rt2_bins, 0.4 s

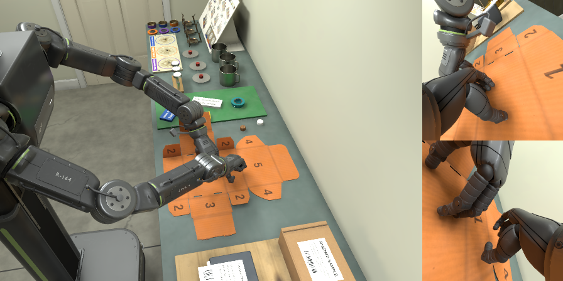R 661 -32 21, 40 -1 -92, 53 81 22, 18, tips 14 18 91, 14 60 92, 5 36 63, -8 34 56, -18 33 50. L 556 24 14, 0 -1 -100, -46 89 -1, 56, tips 13 -3 104, 17 -72 105, 4 -71 105, -10 -74 102, -23 -74 92. Base. Camera 493 -759 889, 8 72 -69, 99 -13 -2

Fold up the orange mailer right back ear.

0 129 118 163 128 128 128 198 128 128 128 128 128 128 128 128 128 128 128 128 128 128 128 128 128 128 128 128 128 90 128 131 128 128 126 128 128 128 128 128 128 128 128 128 128 128 128 128
